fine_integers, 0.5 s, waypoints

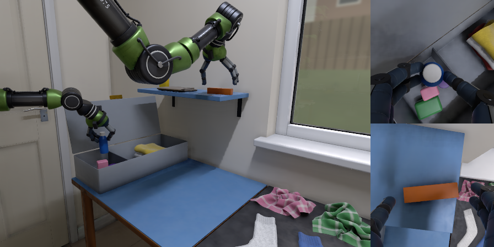R 701 -253 433, 39 1 -92, 19 -98 7, 115, tips 0 -67 145, 12 66 147, -12 65 147. L 424 169 172, 37 38 -85, 71 -71 0, 29, tips 0 24 145, 12 -21 146, -12 -23 147. Base. Camera -89 -759 467, 74 64 -22, 66 -76 1
70116,-25274,43330,30283,3178,6162,11495,0,-6657,14544,1152,6583,14684,-1151,6513,14669,42383,16948,17220,-26139,-10857,-7522,2868,0,2396,14459,1152,-2111,14605,-1152,-2253,14653,0,0,0

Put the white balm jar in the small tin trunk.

70831,-25183,41330,30560,3105,4701,11300,0,-6532,14545,1152,6476,14684,-1152,6478,14667,42272,17381,10020,-26139,-10858,-7514,1387,0,902,13958,1152,-904,14203,-1152,-980,14258,11,-49,-2
